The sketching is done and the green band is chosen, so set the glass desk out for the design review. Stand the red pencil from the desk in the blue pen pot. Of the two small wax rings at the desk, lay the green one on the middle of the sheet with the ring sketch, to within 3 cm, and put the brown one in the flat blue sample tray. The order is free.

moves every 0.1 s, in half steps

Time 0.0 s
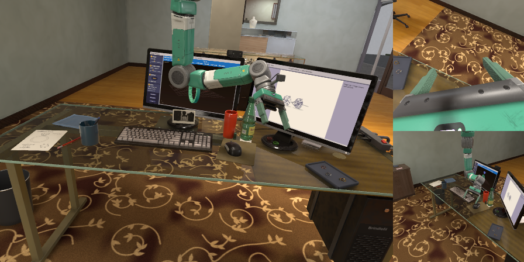C524 R573577448517563425416469455110e487554531

hold
B500505500
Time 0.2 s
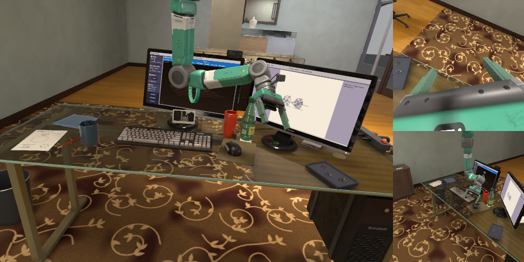C524 R573577448517563425416469455110e487554531

B500518500
B500534500
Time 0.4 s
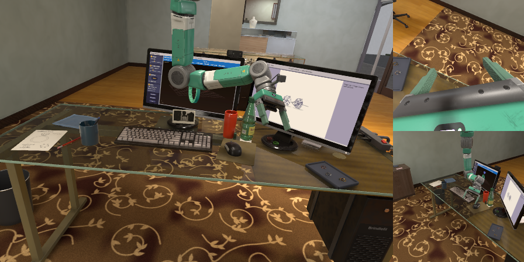C524 R573577444517563425416469455110e487554528

B500547500
B500553500
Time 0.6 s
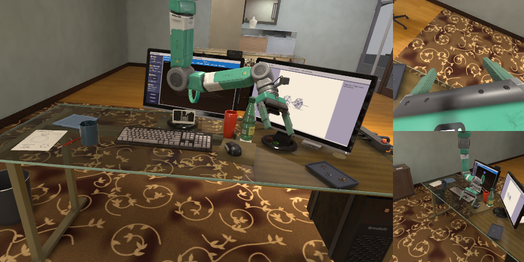C524 R573577433517563424416469455110e487554519

B500551500
B500541500
